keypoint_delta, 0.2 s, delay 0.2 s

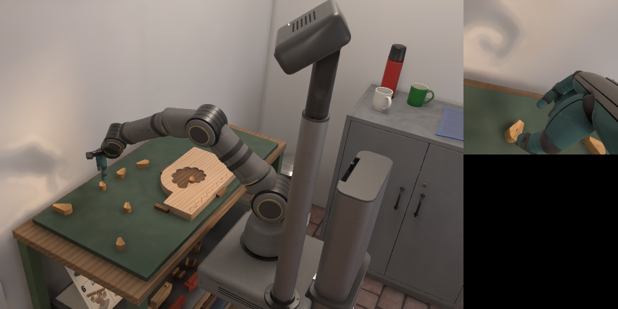R -365 863 1224, -12 99 -6, -45 0 89, 26, tips 13 13 104, 12 66 106, 5 37 62. Base. Camera 948, 4 53 85, 100 -7 0

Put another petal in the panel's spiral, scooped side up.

R500526500502499496498499504t500500500i500500500m500500500 B500500500
